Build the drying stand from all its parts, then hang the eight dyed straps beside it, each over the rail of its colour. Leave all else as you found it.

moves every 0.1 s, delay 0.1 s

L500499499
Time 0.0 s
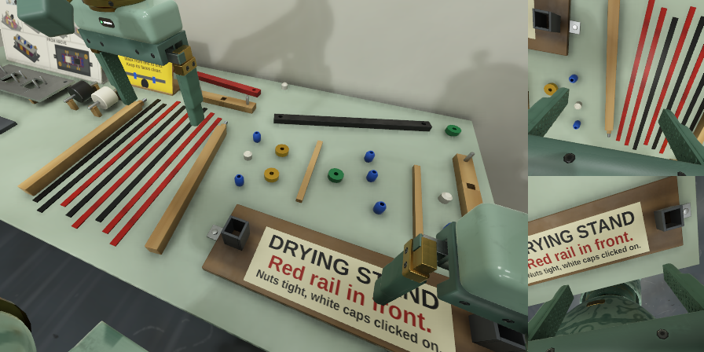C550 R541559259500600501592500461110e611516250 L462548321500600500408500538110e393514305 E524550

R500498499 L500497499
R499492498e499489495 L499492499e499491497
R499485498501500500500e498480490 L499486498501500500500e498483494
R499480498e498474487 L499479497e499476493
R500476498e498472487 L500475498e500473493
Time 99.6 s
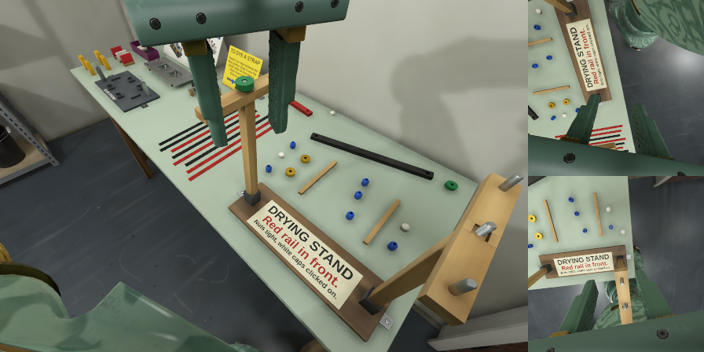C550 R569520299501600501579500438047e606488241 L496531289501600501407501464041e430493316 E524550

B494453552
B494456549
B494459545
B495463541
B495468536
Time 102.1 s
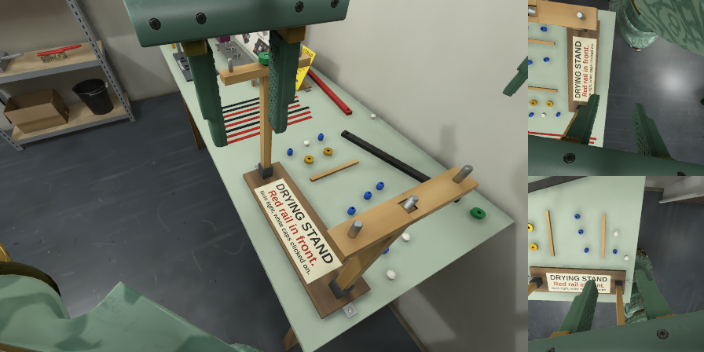C550 R584543317499600498565499424047e608501251 L496531289501600500407501464041e430493315 E524550

R530540513500513500500
R530541512500513500500
R530542512500513500500
R530542511500513500500
R530541511500513499500
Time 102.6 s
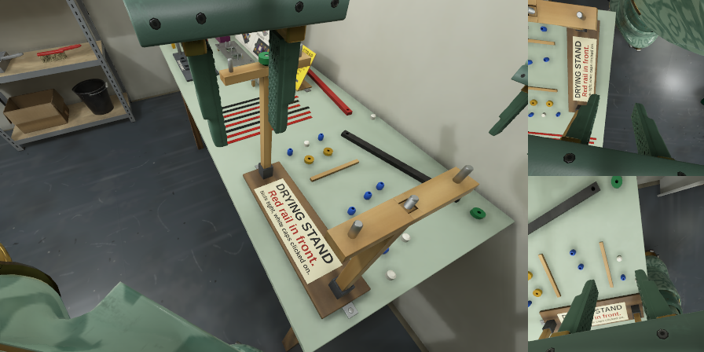C550 R601566324498600497544498410047e613515254 L496531289501600500407501464041e430493315 E524550

R530542510500513499500
R530542509501513499500
R529543509501513499500
R529543508501514499500
R529543507502514499500
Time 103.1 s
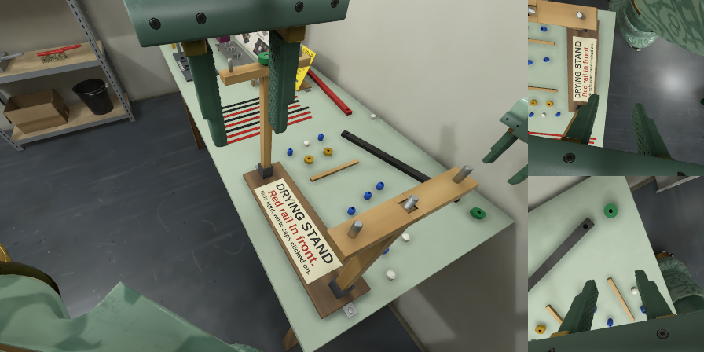C550 R618590330498600497520498402047e612530259 L496531289501600500407501464041e430493315 E524550

R528544507502513499500
R527545506502512498500
R524544506502512498500
R517539504502509498500
R509531502501505499500
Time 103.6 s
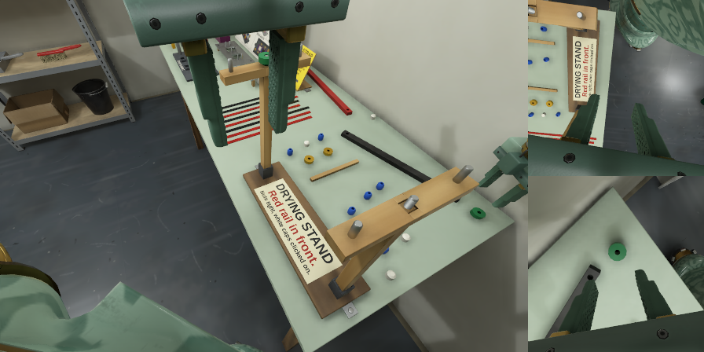C550 R631614332500600500497500400047e603547267 L496531289501600500407501464041e430493315 E524550

R504516501501502499500
R500504501
hold
hold
hold
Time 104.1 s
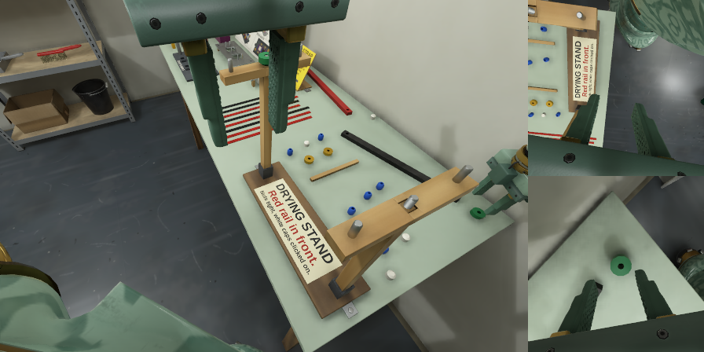C550 R632619333500600501495501400047e598550270 L496531289501600500407501464041e430493316 E524550

hold
R503508495
R505515491500499501500e495511501
R504515493e491511504
R500510496e495507502
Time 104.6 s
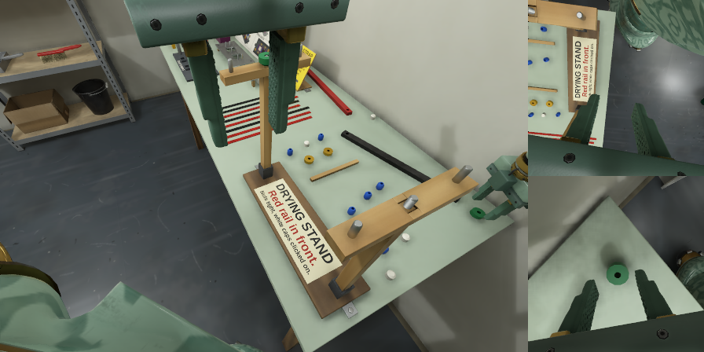C550 R634624331499600501496501400047e597554270 L496531289501600500407501464041e430493316 E524550

R499504499e498503501
Re499501500
hold
hold
hold
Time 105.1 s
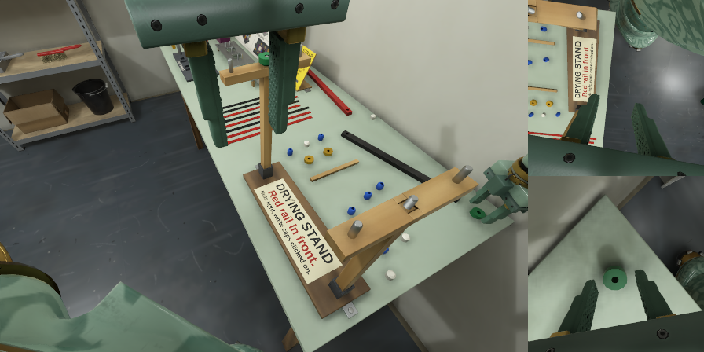C550 R634625330500600501496501400047e597555270 L496532289501600500407501464041e430493316 E524550

Re510498495 L500501499
R500498499e520496489 L500503500e503507504
Re522497488 L500507500e504513506
Re521499490 L500510500e504515506
Re519501492 L500511500e504515506
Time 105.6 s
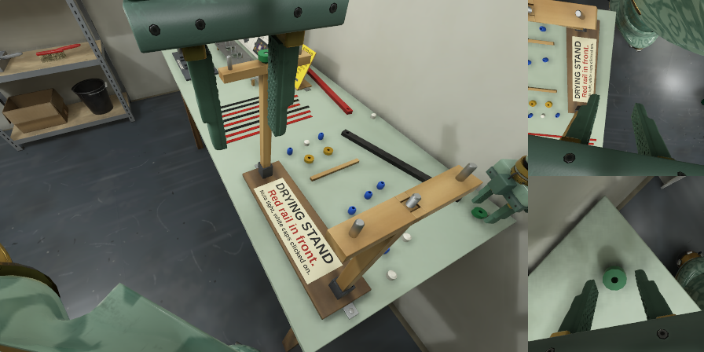C550 R633622329500600500496500400047e605551264 L496532288501600500407501464041e431495317 E524550

Re516502493 L500510500e504514505
R500499500e512502495 L500509499e504513505
R500500500e508502497 L499506498e503510504
L499503499
hold
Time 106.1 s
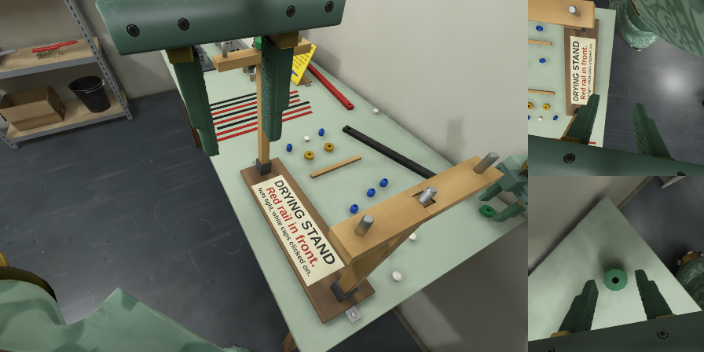C550 R633617327500600501496501400047e610547260 L495531286501600500407501464041e431496317 E524550

hold
R499500499
hold
hold
R500500500
R501500500499501499500
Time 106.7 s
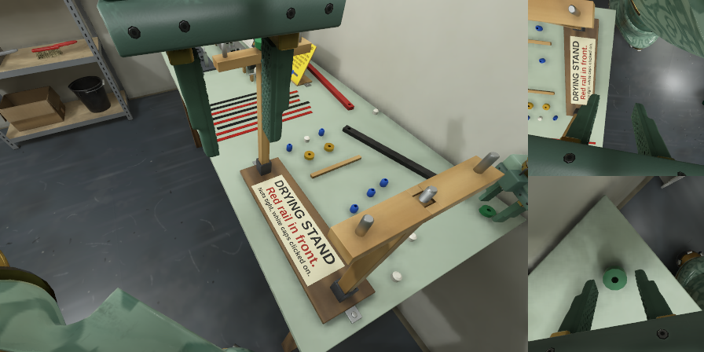C550 R633617327500600501496501400047e610547260 L495531286501600500407501464041e431496317 E524550

R501505500
R500513500
R500514499
R500508500
hold
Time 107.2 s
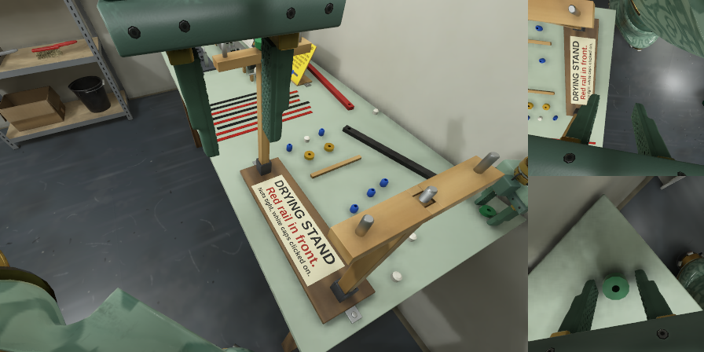C550 R633622328500600500495500400046e607550262 L495531286501600500407501464041e432496317 E524550

hold
R500502500500500500460 L500500500
R500502499500500500460
R500502499500500500465
hold
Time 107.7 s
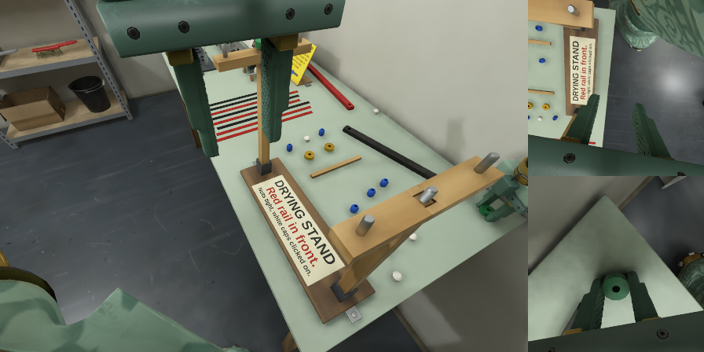C550 R633622328500600501495501400029e608550262 L495531286501600500407501464041e432496317 E524550

hold
hold
E497499
E479493
E449483
E421474
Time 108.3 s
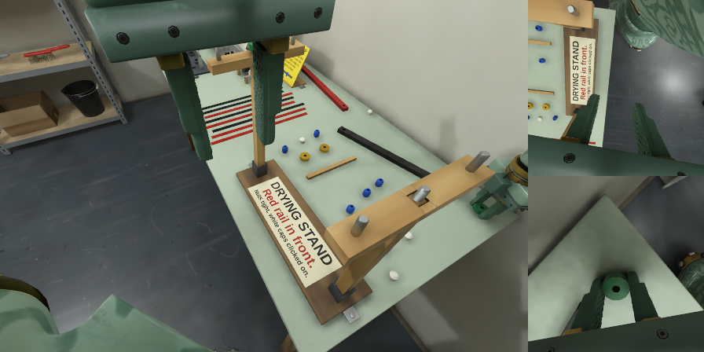C549 R625622338500600501503501400029e605550270 L490532285501600500410501457041e425496311 E520549

E407470
E416473
E443482
hold
hold
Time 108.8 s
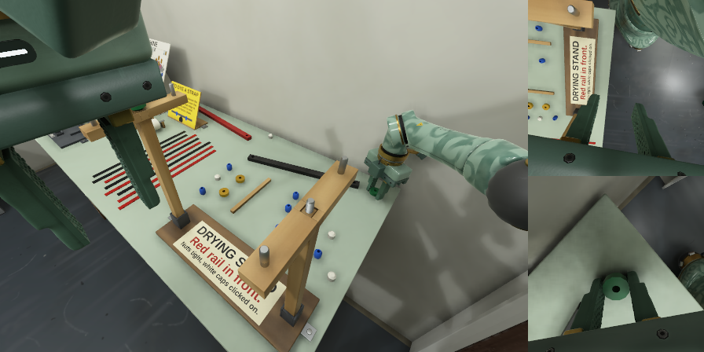C541 R575625375500600501541501409029e582553305 L470534276500600501433501426041e400499275 E498542

hold
hold
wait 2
R497488496499499500500 L485503501
R493473494499497500500 L469507503500500501500
R483462491498492500500 L457509504
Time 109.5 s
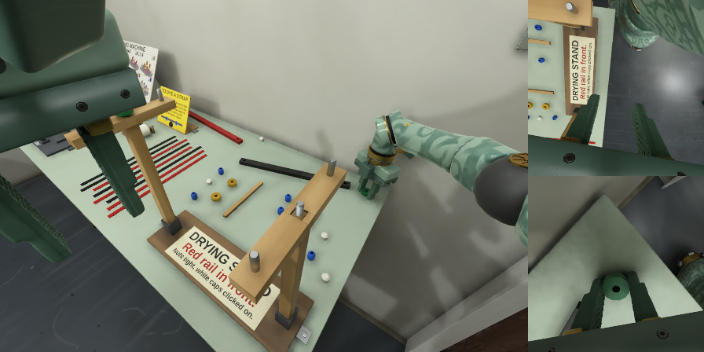C541 R572622375500600500543500410029e584549305 L465535275500600501434501425041e393501270 E497541

R474459487497488501500 L452510505500500501500
R470460483497485501500 L450511507
R470462481498484501500 L450512506
R470463479498484502500 L451513504
R469464478498483502500 L452513504
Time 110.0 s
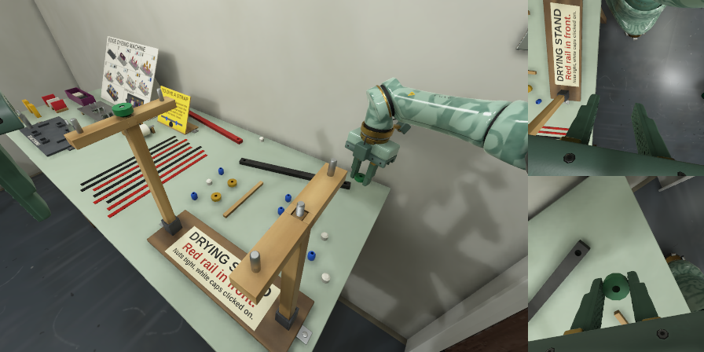C541 R558601367500600497564498423029e590535304 L439542278500600500434500425041e373513251 E497541

R470465477499483501500 L459512503
R470465476499484501500 L469510502500500500500
R470465475499484501500 L483505501
R470465474500483501500
R471466474500483501500
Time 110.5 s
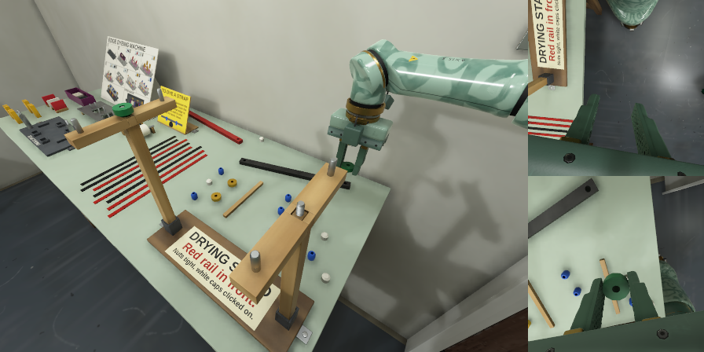C541 R542582354500600496585498447029e591523302 L422547279501600500434501425041e367520240 E497541

R472466473500483501500
R472467472500484500500
R472467471500484500500
R473467471500484501500
R474468470501484501500
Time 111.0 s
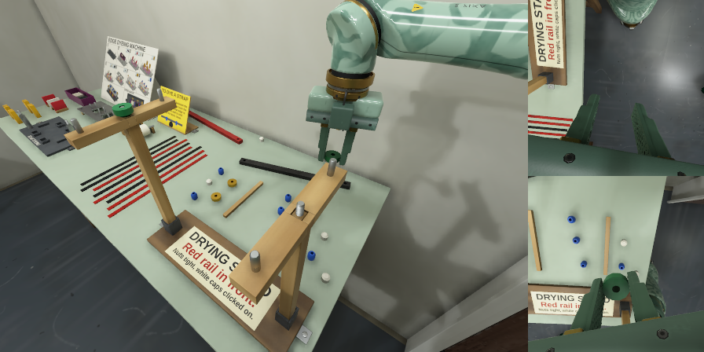C541 R527564338500600497597499476029e587512299 L422547279500600501434500425041e367520240 E497541

R475468469501484500500
R475469468501484500500
R476470467501484500500
R478471466500484500500
R480472464500484500500
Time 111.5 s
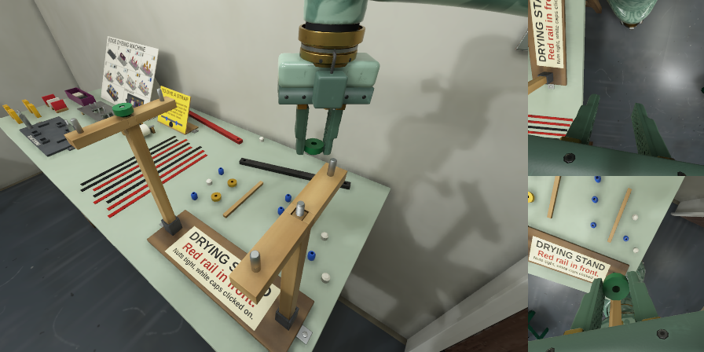C541 R514547320501600500600499506029e580500296 L422547279500600501434500425041e367520240 E497541

R483473461501484500500
R486476458501483500500
R489480457500484499500
R493491465500488499500
R496500476500492499500
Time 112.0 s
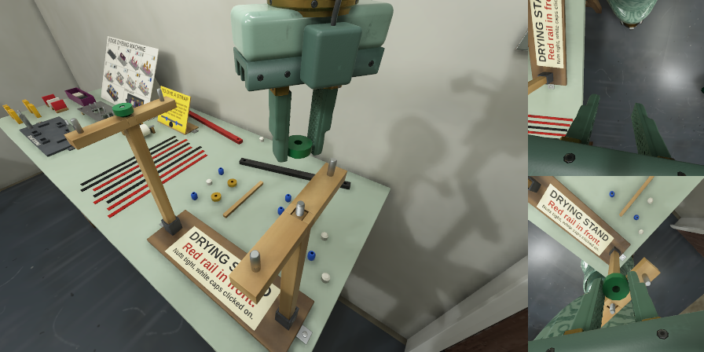C541 R506534298502600503593498536029e576492291 L422547280500600501434500425041e367520241 E497541

R499502489499496500500
R500501497
hold
hold
R502505488500499500500
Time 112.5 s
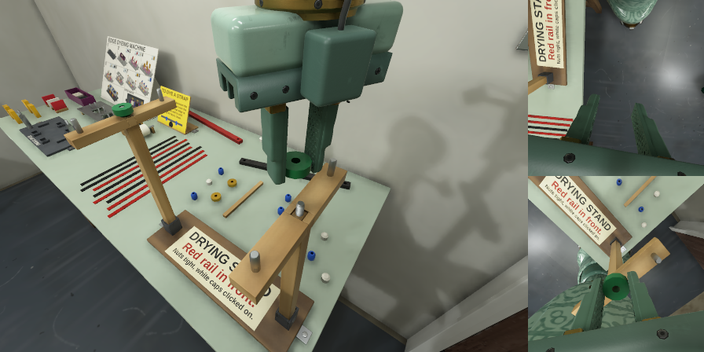C541 R506535294502600502591498541029e576492291 L422547279500600501434500425041e367519240 E497541

R504510479e504508505
R503509484
R501507494500500500500
R500505499
R500504500
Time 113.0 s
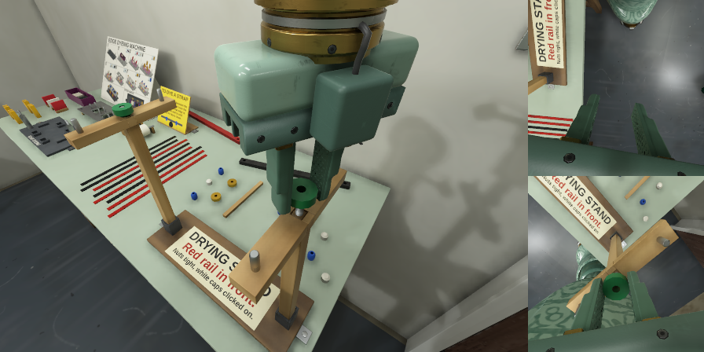C541 R507539288502600502591497542029e577495293 L422547279500600501434500425041e367520240 E497541

R501504500
R501505500
hold
R500506500 L500500500
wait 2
R501498500
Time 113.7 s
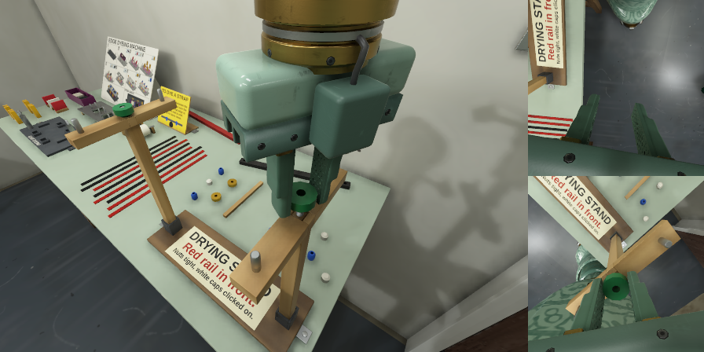C541 R507540288502600503591497542029e577495294 L422547279500600501434500425041e367520241 E497541

R500491502
R495487510
R492489516
R494494512
hold
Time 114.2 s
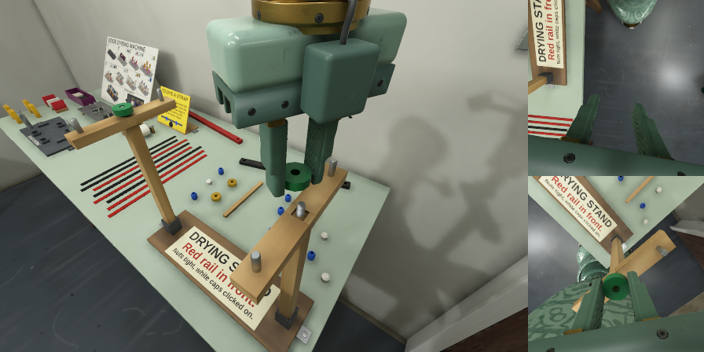C541 R505535292502600502591497542029e575493292 L422547279500600501434500425041e367520240 E497541

hold
hold
R505504489
R509509481
R508509485
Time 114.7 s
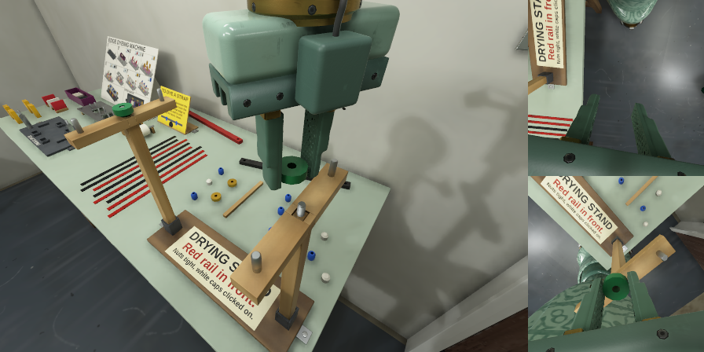C541 R506537290502600503591497542029e577494292 L422547279500600501434500425041e367520240 E497541

R503506494
R500505499
R500505500
R501504500
R501504500
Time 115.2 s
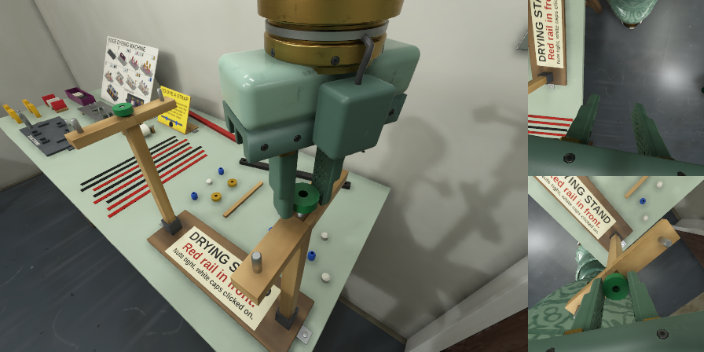C541 R508540287502600502591497542029e578496293 L422547279500600501434500425041e367520240 E497541

R500503500
hold
hold
R500499499
R500500500
R502503502499500501500
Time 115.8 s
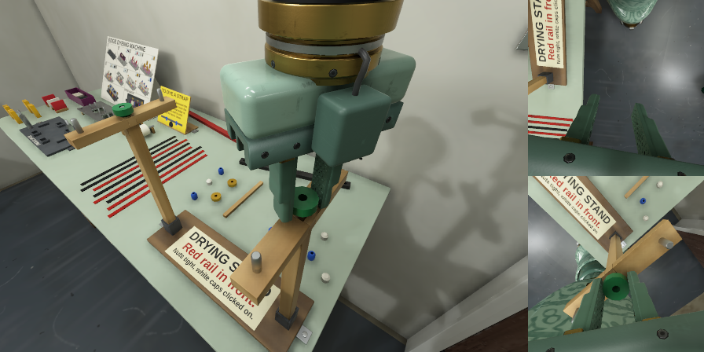C541 R507541288502600502591497542029e578496294 L422547279500600501434500425041e367520240 E497541

R505505504499504502500
R504503503500523502500
R502501501500544501500
R500501500500553500500
R500501500501555500500
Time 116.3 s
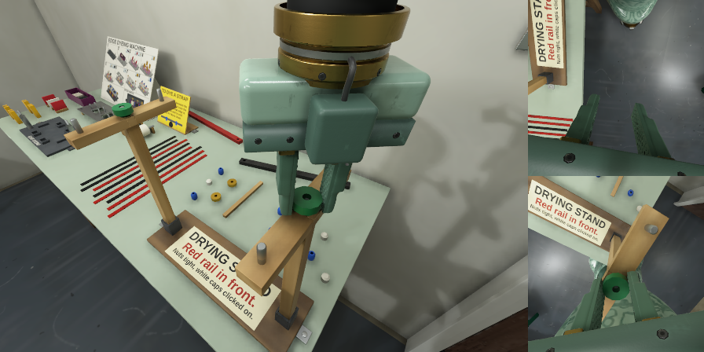C541 R509542289500600501599500489029e580498295 L422547279500600501434500425041e367520240 E497541

R500501500501555500500
R500501500501555500500
R500501500501555500500
R500501499501555500500
R500501499501555500500
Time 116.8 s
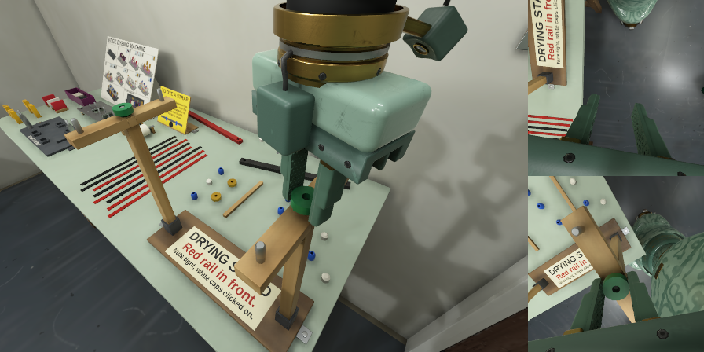C541 R509542289500600501541501409029e580499295 L422547279500600501434500425041e367520240 E497541

R500501500501555500500
R500501500501555500500
R500501500501555500500
R500501500501555500500
R500501500501555500500
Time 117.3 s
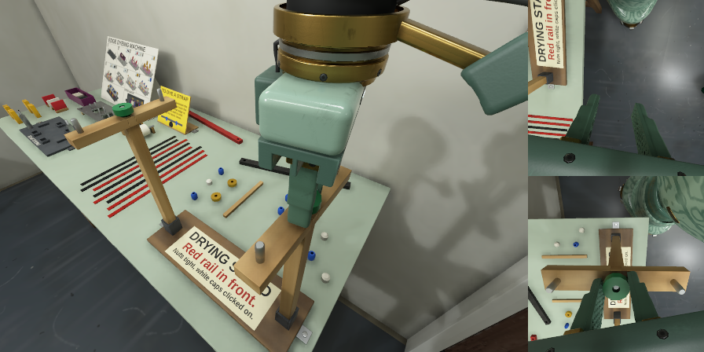C541 R509542289500600501443500418029e580500296 L422547279500600501434500425041e367520240 E497541

R500501500501555500500
R500501500500555500500
R500501499500555500500
R500501499501555500500
R500501499501555500500
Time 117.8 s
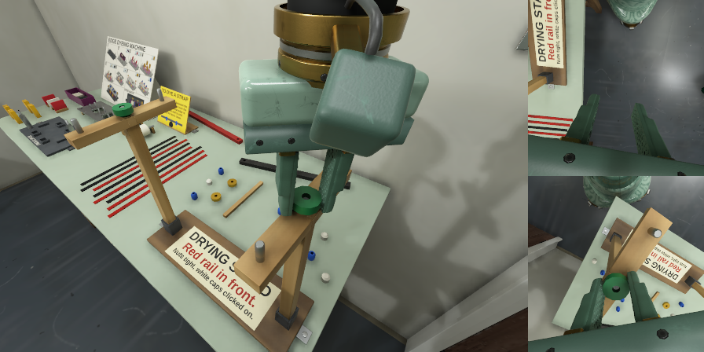C541 R509543289500600501400500508029e579501297 L422547279500600501434500425041e367520240 E497541

R500501500500555500500
R500501500500555500500
R500501500500554500500
R500501499500554500500
R500501499500555500500
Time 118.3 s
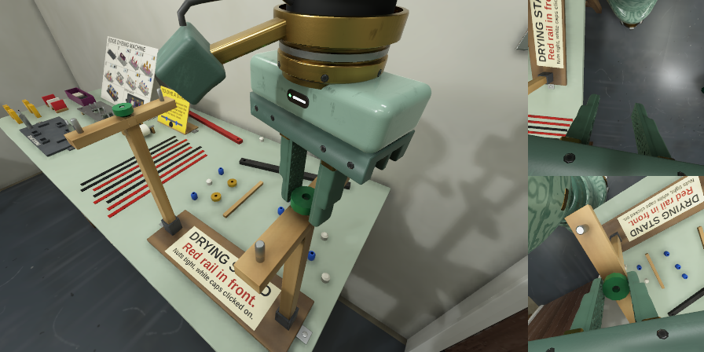C541 R509543289500600501455499589029e579503298 L422547279500600501434500425041e367520240 E497541

R500501500500555500500
R500501500500551500510
R500501499500532500508
R500501499500512500500
hold
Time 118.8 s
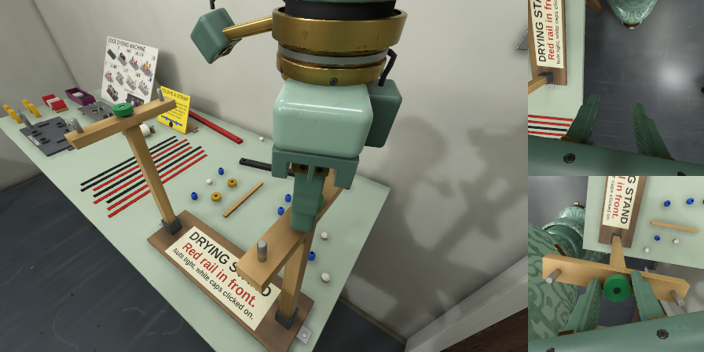C541 R509543289500600501523499597037e578505299 L422547279500600501434500425041e367520240 E497541

R501499499500496500500
R501499500500477500500
R500499500500457500500
R500499499500448500500
R500499499500447500500
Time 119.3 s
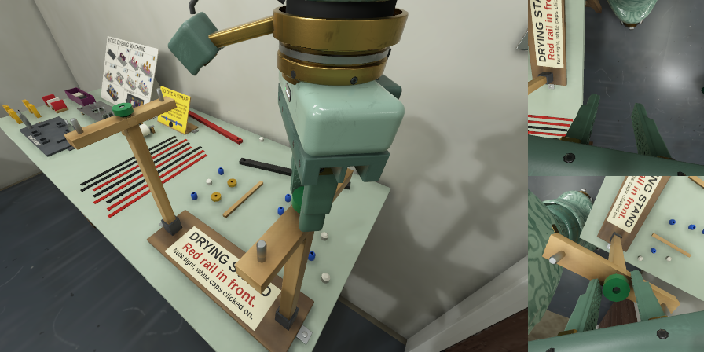C541 R509543289500600501470499595037e579503298 L422547279500600501434500425041e367520240 E497541

R500500500500446500500
R500500500500446500500
R500499499500446500500
R500499499500446500500
R501499500500447500500
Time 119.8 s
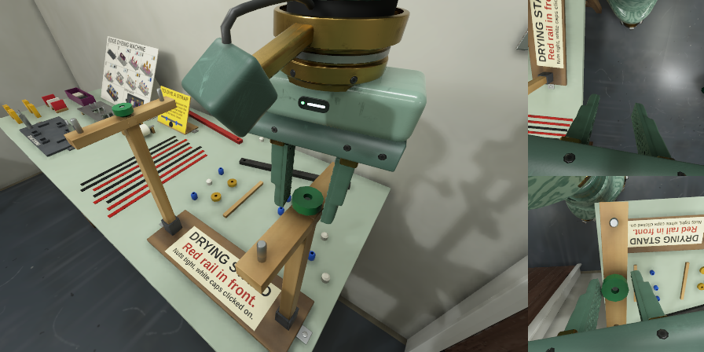C541 R509543289500600501403499523037e579501297 L422547279500600501434500425041e367520240 E497541

R501499500500447500500
R500499499500446500500
R500499499500446499500
R500499500500446499500
R500499500500446500500
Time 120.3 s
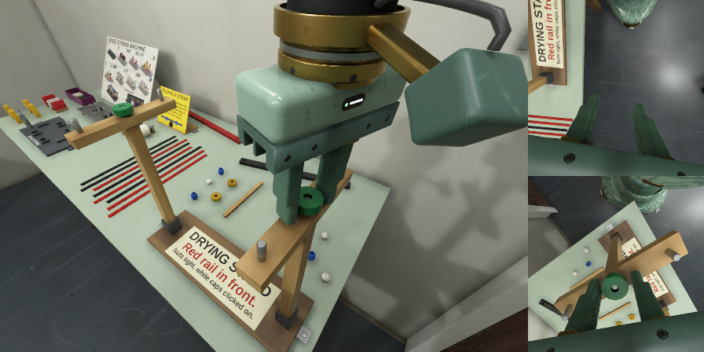C541 R509542289500600501429501429037e580500296 L422547279500600501434500425041e367520240 E497541

R500500499500446500500
R500500499500447500500
R500499500499447500500
R500499500499446500500
R500499499500446500500
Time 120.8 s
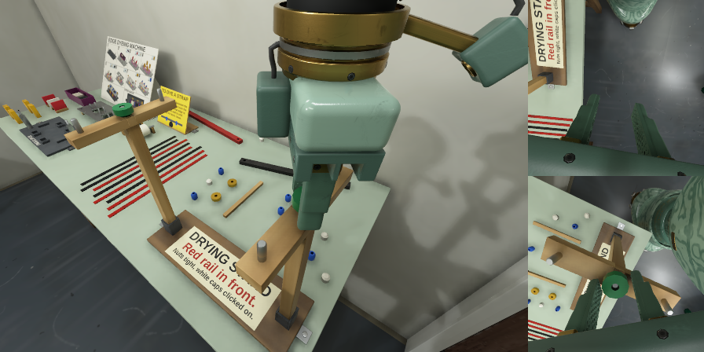C541 R509542289500600501524501403037e580499295 L422547279500600501434500425041e367520240 E497541

R500499499500446500500
R500499500500446500500
R500499500500446500500
R501499500500446500500
R501500499500447499500
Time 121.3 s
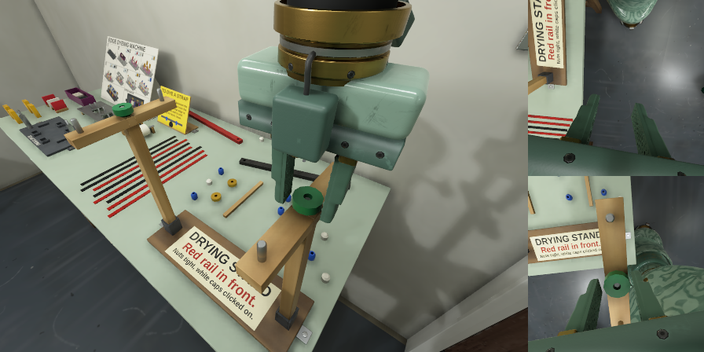C541 R509542289499600501595501470037e580498294 L422547279500600501434500425041e367520240 E497541

R500500499500447499500
R500499499500446500500
R500499500499446500500
R500499500499450499500
R500500499500469500500
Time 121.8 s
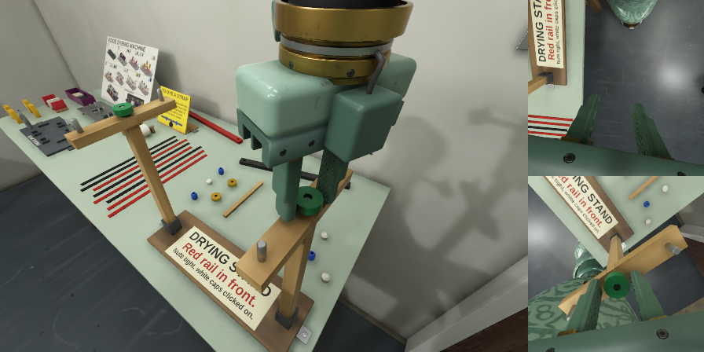C541 R509542289500600501577500564037e580497294 L422547279500600501434500425041e367520240 E497541

R500500499
R500499500500499500500
R500499500
R500500499500500500463
hold
